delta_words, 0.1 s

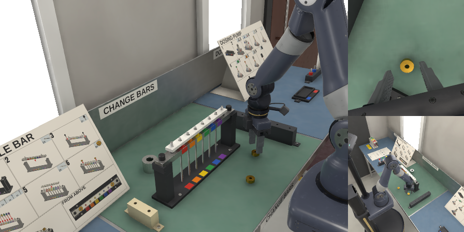R 243 670 1007, -1 100 1, 20 1 -98, 51. Base. Camera 712, -3 47 88, 100 6 0

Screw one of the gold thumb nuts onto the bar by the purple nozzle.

R right 1 down 3 close 4
